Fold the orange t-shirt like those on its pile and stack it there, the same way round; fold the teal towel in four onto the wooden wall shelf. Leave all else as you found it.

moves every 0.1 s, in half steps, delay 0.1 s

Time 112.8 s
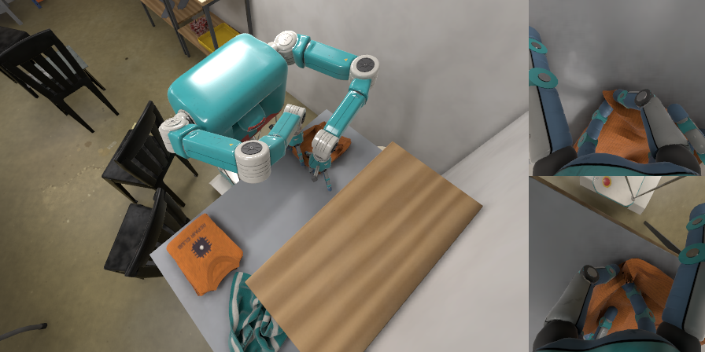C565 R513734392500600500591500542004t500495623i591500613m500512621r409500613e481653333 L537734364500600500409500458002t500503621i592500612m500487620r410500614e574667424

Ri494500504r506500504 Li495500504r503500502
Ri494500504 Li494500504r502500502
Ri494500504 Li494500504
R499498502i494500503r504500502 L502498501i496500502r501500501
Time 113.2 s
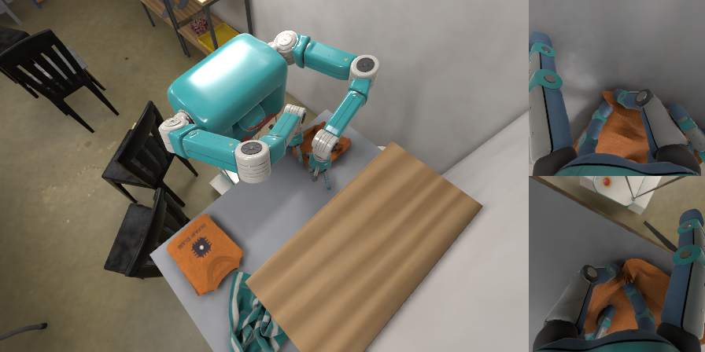C565 R513734392500600500591500542004t500495622i584500618m500513621r416500618e481653333 L537734364500600500409500458002t500503621i586500617m500487620r413500617e574667425

R499490502501500498500i497500502r504500502 L503490502501500498500i497500502
R499480504505500496500i498500501r504500502 L502480504503500495500i497500502
R503470507506500495500i498500501r504500502 L504468505504500493500i496500502
R504460508507500493500i499500500r504500502 L504458505507500493500i499500501
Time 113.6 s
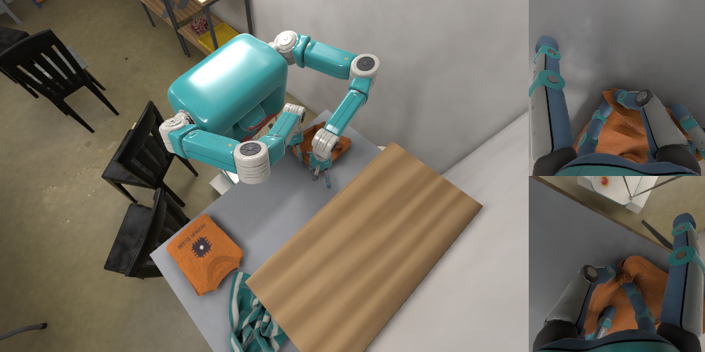C565 R514730392503600503591496542004t500495622i579500620m500512621r421500620e480651331 L537731365503600503409504458002t500503621i581500620m500487620r415500618e574665424

R504454508508500491500i499500500 L505452506508500491500i499500500
R503454507508500491500i498500501r503500501 L504452505508500491500
R504458505508500491500i497500501 L505454506507500490500i501500499
R504462508507500493500 L505460506507500490500i499500501
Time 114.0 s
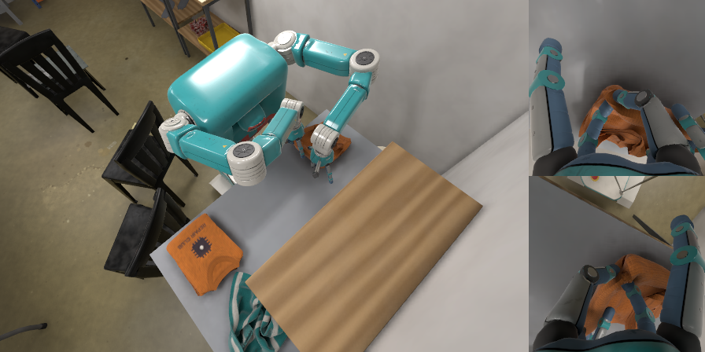C565 R515722394508599508590489542004t500496622i578500621m500512621r424500622e478648329 L539722365508599508410511458002t500503621i579500620m500487620r416500618e572660423

R503470507504500493500 L504468505507498493500i497500501
R501478503503500495500 L501478503i498500501
R499488502 L499488502501500498500
L499494502i499500500
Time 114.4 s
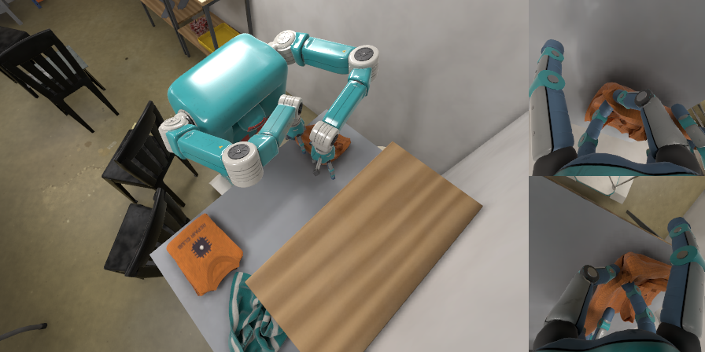C565 R516717394513599511590484541004t500496622i575500622m500513621r425500622e475646327 L540717366512599512411516458002t500503621i578500621m500487620r416500618e570655422

R499498502
hold
Li498500501
hold
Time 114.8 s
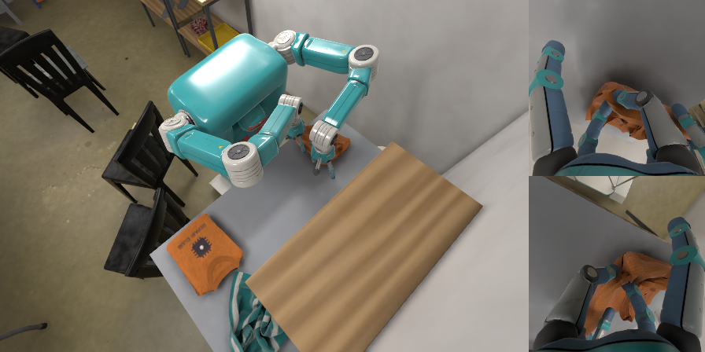C565 R516717394512599511590484541004t500496622i576500622m500513621r425500622e475646327 L540717366513599511411517459002t500503621i576500621m500487620r416500618e570655422

hold
hold
hold
hold
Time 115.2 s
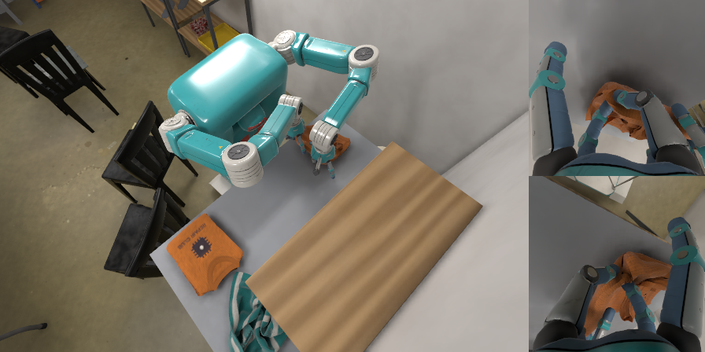C565 R516717394512599511590484541004t500496622i576500622m500513621r425500622e475646327 L540717366513599511411517458002t500503621i575500622m500487620r416500618e570655422

hold
hold
hold
hold
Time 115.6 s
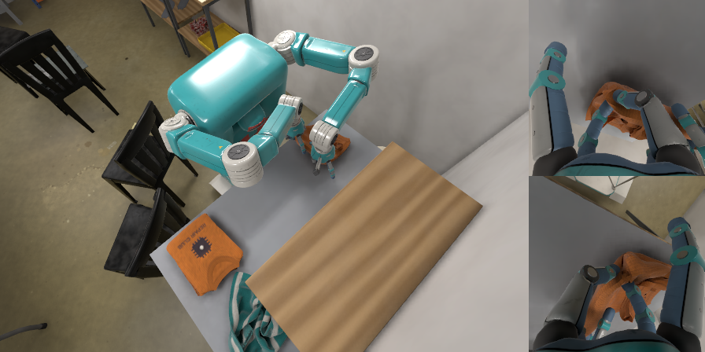C565 R516717394512599511590484541004t500496622i576500622m500512621r425500622e475646327 L540717366513599511411517458002t500503621i575500622m500487620r416500618e570655422

hold
R501488503 L502488504
R501478506 L505478506499500502500
R503466507499500502500e498478511 L506466509
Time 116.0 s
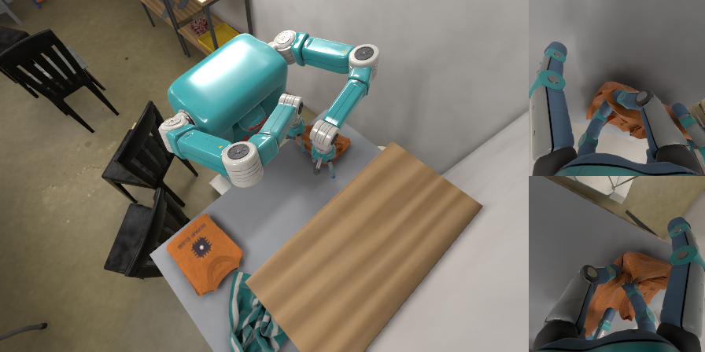C565 R516715395512599511590484541004t500496622i576500622m500513621r425500622e475645327 L541715367512599511410516458002t500503621i575500622m500487620r416500618e571654423

R505458506498498503500 L506458509498500503500
R507452507496498502500 L506450509498500503500
R506448509496500502500 L508448510498500503500
R504446508498500503500 L507444507496500502500
